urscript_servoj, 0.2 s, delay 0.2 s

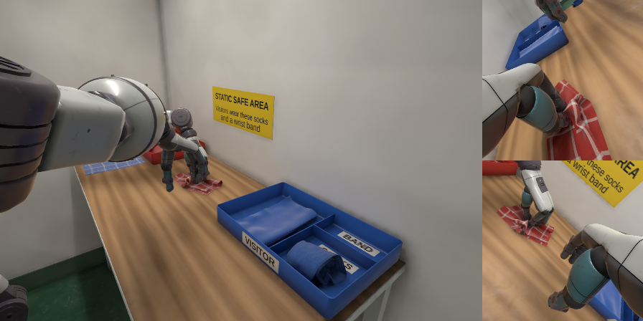R joints 62 59 -79 118 36 -58 55, 587 -193 129, -1 0 -100, 97 26 -1, 79, tips 22 8 153, 30 107 154, 5 107 155. L joints 49 15 -44 65 69 -71 -58, 724 -5 22, 0 -1 -100, -12 99 -1, 0, tips 21 -45 154, 29 -62 155, 5 -60 154. Torso joints 570. Base. Camera 294 -886 477, 56 75 -36, 80 -59 1
servoj([1.0841, 1.0246, -1.3854, 2.0617, 0.6344, -1.0061, 0.9668]) # right
rq_move(87) # right
set_thumb([0.022, 0.008, 0.153]) # right
set_index([0.030, 0.107, 0.154]) # right
set_middle([0.005, 0.107, 0.155]) # right
servoj([0.8592, 0.2671, -0.7624, 1.1416, 1.2043, -1.2354, -1.0196]) # left
rq_move(255) # left
set_thumb([0.021, -0.045, 0.154]) # left
set_index([0.029, -0.062, 0.155]) # left
set_middle([0.005, -0.060, 0.154]) # left
set_torso([0.570])
set_base([0.000, 0.000, 0.0000])

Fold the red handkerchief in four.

rq_move(86) # right
set_middle([0.005, 0.108, 0.155]) # right
servoj([0.8682, 0.2768, -0.7580, 1.1742, 1.2043, -1.2585, -0.9920]) # left
set_thumb([0.025, -0.079, 0.140]) # left
set_index([0.029, -0.039, 0.145]) # left
set_middle([0.007, -0.051, 0.149]) # left
